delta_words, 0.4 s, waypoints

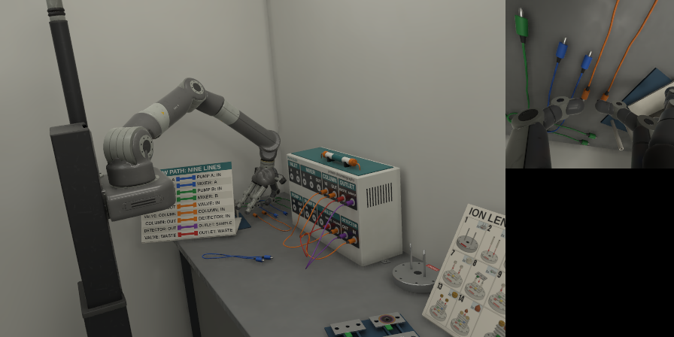R -22 644 1889, -17 98 7, -72 -7 -69, 17, tips 0 -21 158, 30 125 157, 0 19 160, -30 122 159. Base. Camera 689, -3 25 97, 99 11 0

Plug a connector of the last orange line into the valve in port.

R right 2 down 7 near 5 cw 3 close 5t500502499i500499501m500498499r500502498 B500500500
